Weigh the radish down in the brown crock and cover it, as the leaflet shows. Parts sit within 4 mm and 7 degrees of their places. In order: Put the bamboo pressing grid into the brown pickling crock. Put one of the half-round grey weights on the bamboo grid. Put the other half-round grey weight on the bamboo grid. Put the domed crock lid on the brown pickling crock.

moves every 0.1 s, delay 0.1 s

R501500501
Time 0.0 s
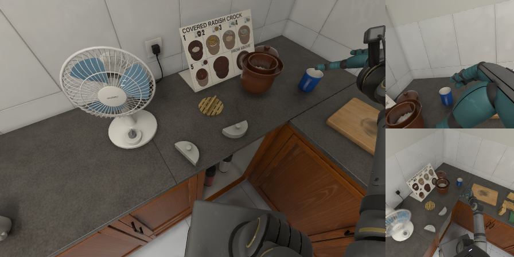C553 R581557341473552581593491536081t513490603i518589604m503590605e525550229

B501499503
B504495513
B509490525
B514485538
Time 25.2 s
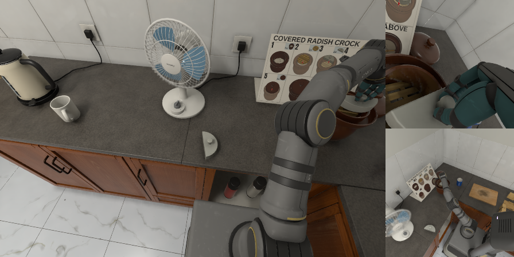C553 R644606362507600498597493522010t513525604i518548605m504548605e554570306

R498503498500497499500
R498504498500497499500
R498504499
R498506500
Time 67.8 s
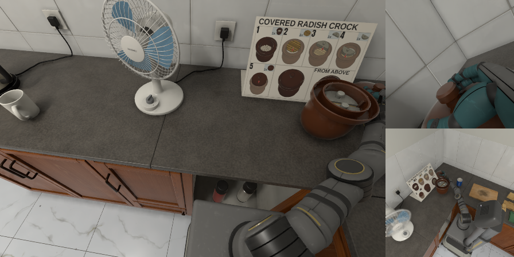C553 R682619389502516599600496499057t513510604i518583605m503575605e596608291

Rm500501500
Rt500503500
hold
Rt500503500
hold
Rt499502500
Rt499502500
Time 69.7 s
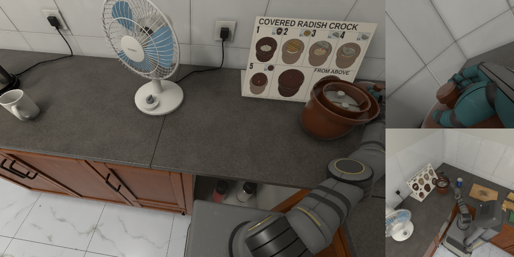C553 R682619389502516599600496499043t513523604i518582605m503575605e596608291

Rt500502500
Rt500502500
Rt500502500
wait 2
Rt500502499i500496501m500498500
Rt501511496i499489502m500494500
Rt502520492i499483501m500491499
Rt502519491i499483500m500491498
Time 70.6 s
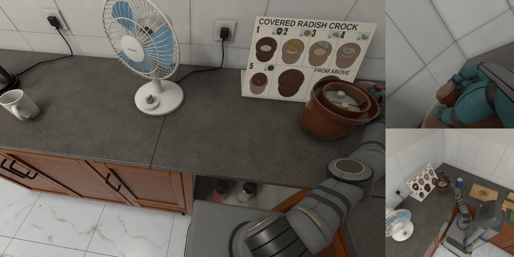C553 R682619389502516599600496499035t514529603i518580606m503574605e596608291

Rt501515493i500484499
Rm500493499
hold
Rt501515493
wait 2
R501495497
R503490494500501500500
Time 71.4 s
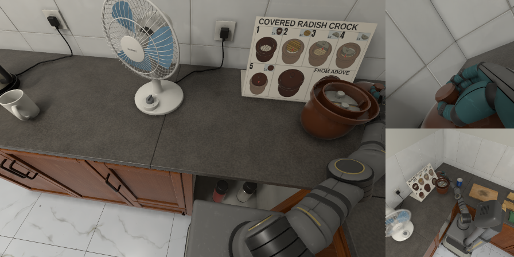C553 R682619389502516599600496499026t514534602i518576606m503570605e596608291

R506486489500502500500
R508483486501503499500t503517492i500484499m501492499
R508483485500503499500
R507485487
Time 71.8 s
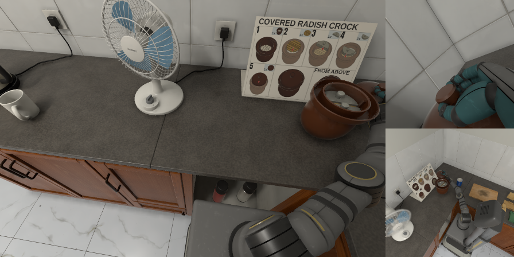C553 R683616386503516599600496497026t512534602i517575606m503570605e598606287

R504489491
hold
hold
hold
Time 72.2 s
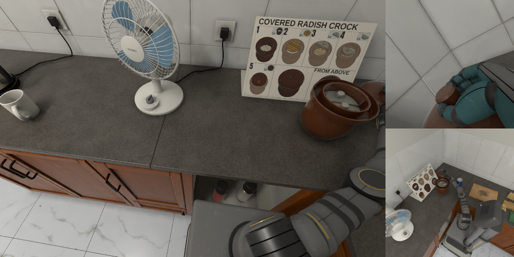C553 R685613383505516599600496495026t512533602i518574606m503570605e600605283

R498492495
R497484490
R495471481t505518492
R492461475501500500500
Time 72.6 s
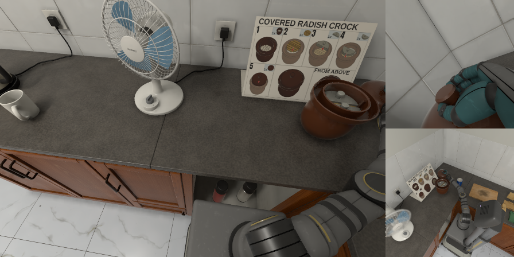C553 R685611381505516599600496495026t512533602i518574606m503570605e602604280

R487453472e510483455
R482451471e507479456
R474451474500499500500e503477458
R468453478e499476461
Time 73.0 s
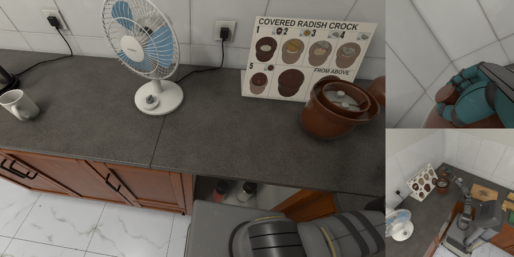C553 R682597373506515599600496495026t513533602i518574606m503569605e605600265

R461456483e497479465
R456460487e495481469
R451465488e494483471
R448471489499499501500t504520491m500494499e493485472
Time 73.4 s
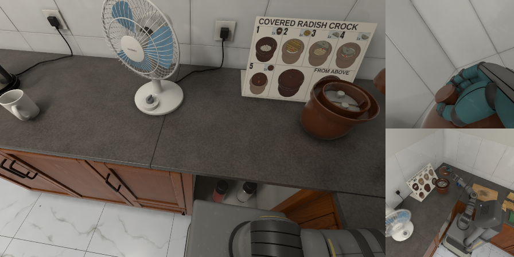C553 R670582366505515599600496495026t514533602i518574606m503569605e605592253

R445477488
R443483488
R441489488500499501500
R441494488500499502500e492494478
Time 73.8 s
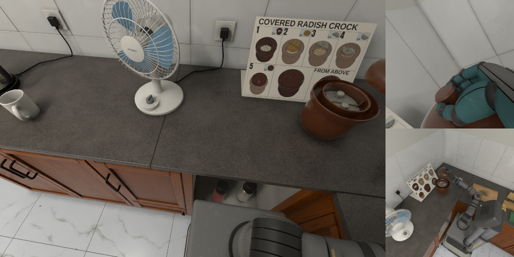C553 R651573361505516599600497496026t514533603i517574606m503569605e602588243

R441497488e493496480
R441499488500499502500e493496483
R444501488e493495485
R450505490499499502500e495497488
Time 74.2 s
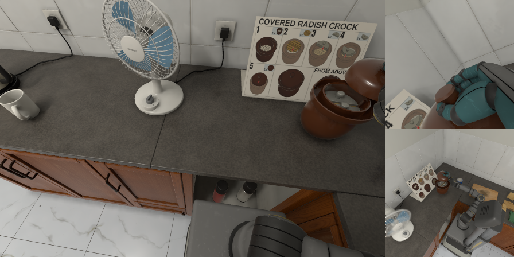C553 R631571357504516599600499496026t514533603i517574606m503569605e599586236

R464510493e497500492
R478514497
R491512499
R497507500500499500500
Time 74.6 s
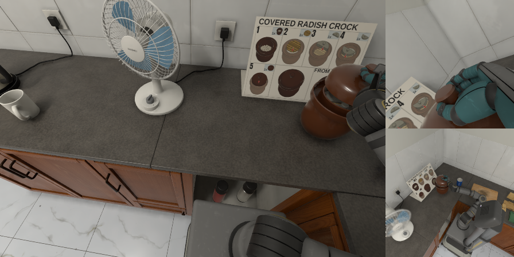C553 R617574354503516599600500497026t514533603i517574606m503569605e598585232

hold
hold
hold
hold
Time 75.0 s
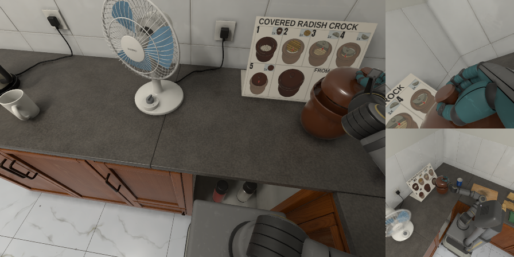C553 R616576354503516599600500497026t514533603i517574606m503569605e598586232

hold
R500504500499500498500
R500509500499500497500
R500514500499500497500
R500516501499500498500
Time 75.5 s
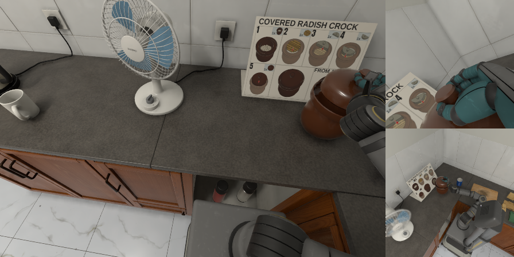C553 R616578354503517598600498497026t514533603i517574606m503569605e598586232

R500517501
R500517501
R500515500
R500511500
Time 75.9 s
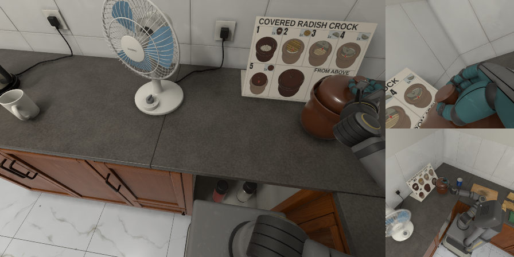C553 R617584354503518598600497497026t514533603i517574606m503569605e599589231

R500506500
R500502500
hold
Rt503520490
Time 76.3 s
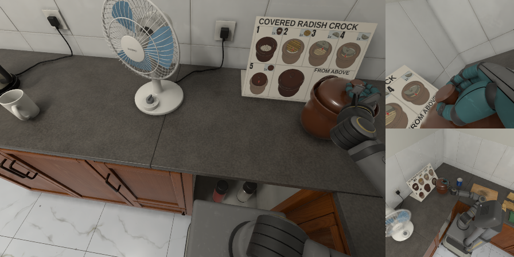C553 R616586354503518598600497497027t514533603i518575606m503570605e599590231

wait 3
R500500500t502511495i500492500m500497499
Rt500499500i500499500m500499500
Ri500501500m500501500
Rt500499500i500501500m500502500
Rt500499500i500502500m500502500
Rt500498500i500503500m500503500
R500500501t500483501i500509500m500508500
Rt499472502i500511499m500513500
Rt499469501m500515500
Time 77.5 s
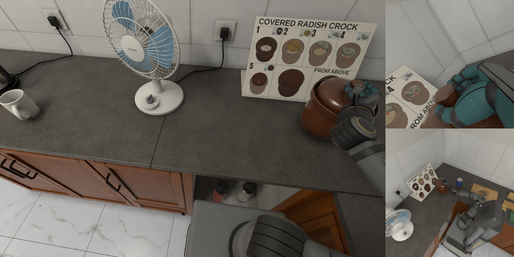C553 R617586354503518598600497497039t514526603i518581606m503574605e599590231

Rt500475499
hold
Rt500493499i500501500
hold
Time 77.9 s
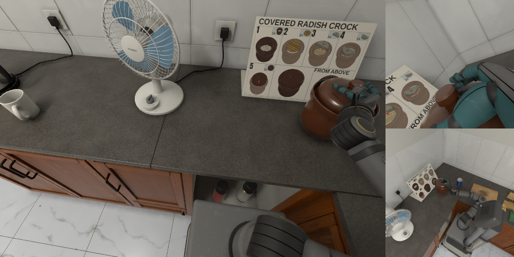C553 R617586354503518598600497497081t513494604i518589604m503589605e599590231

Rt500499500m500499500
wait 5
R500501501i501500500
Ri501500500
Ri500501500
hold
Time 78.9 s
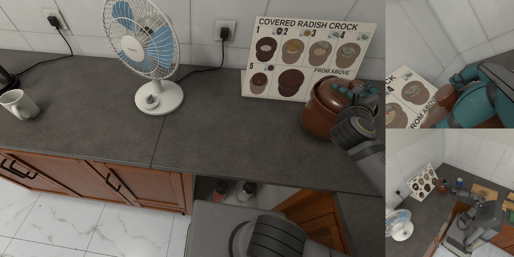C553 R617587354503518598600497497081t513491604i518587605m503588605e599590231

hold
R502495493
R505489485t500499500m500501500
R511482475
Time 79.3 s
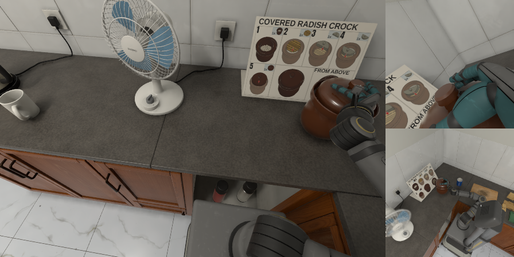C553 R617586354503518598600497497081t513491604i518589604m503588605e599590231

R518476471e484498472
R531472472
R543469476
R549469480
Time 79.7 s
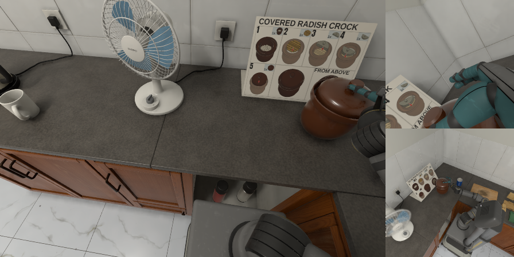C553 R622579345503518598600497497081t513490603i518589604m503589605e594589222

R548470482
R539476486e494490497
R528482490
R516490494
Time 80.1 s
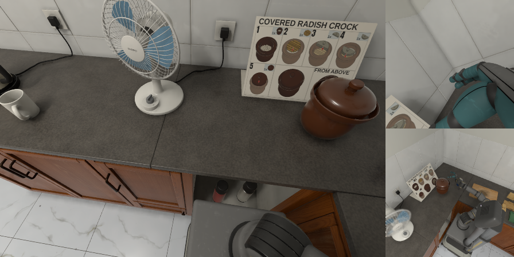C553 R638569338503518598600497498081t513490603i518589604m503589605e590584219

hold
hold
hold
hold
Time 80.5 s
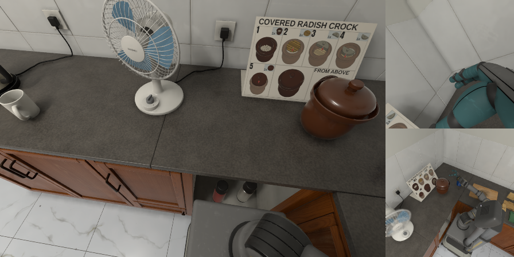C553 R642567336503518598600497498081t513490603i518589604m503589605e590584219

hold
hold
hold
hold
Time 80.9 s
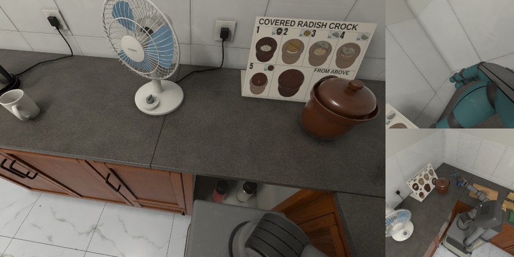C553 R642567336503518598600497497081t513490603i518589604m503589605e590584219

hold
hold
hold
hold
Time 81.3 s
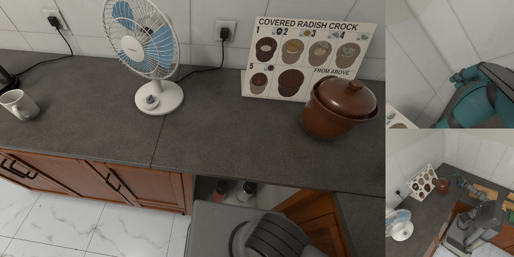C553 R642567336503518598600497497081t513490603i518589604m503589605e590584219

done
